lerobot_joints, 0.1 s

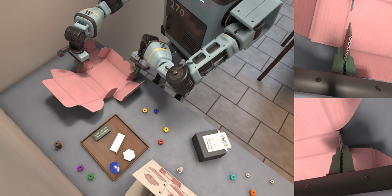R joints 55 24 -47 71 46 -91 19, 544 -230 64, 8 2 -100, 18 -98 0, 2. L joints 70 1 -109 102 33 -94 120, 324 -41 39, 48 9 -87, 18 -98 0, 2. Torso joints 517. Base. Camera 747 522 976, -36 -37 -86, -80 59 8
{"right_j1.pos": 55.3, "right_j2.pos": 24.2, "right_j3.pos": -46.9, "right_j4.pos": 71.1, "right_j5.pos": 45.7, "right_j6.pos": -90.7, "right_j7.pos": 19.3, "right_grip.pos": 2, "left_j1.pos": 69.8, "left_j2.pos": 1.3, "left_j3.pos": -108.9, "left_j4.pos": 102.0, "left_j5.pos": 32.9, "left_j6.pos": -93.7, "left_j7.pos": 120.3, "left_grip.pos": 2, "t1.pos": 517.3, "forward.pos": 0.0, "left.pos": 0.0, "turn_left.pos": 0.0}

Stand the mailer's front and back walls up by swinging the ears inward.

{"right_j1.pos": 47.1, "right_j2.pos": 31.0, "right_j3.pos": -45.1, "right_j4.pos": 87.1, "right_j5.pos": 40.6, "right_j6.pos": -82.8, "right_j7.pos": 25.0, "right_grip.pos": 0, "left_j1.pos": 70.4, "left_j2.pos": 5.2, "left_j3.pos": -101.2, "left_j4.pos": 98.3, "left_j5.pos": 47.2, "left_j6.pos": -86.7, "left_j7.pos": 109.4, "left_grip.pos": 0, "t1.pos": 516.9, "forward.pos": -0.1, "left.pos": 0.0, "turn_left.pos": 0.0}
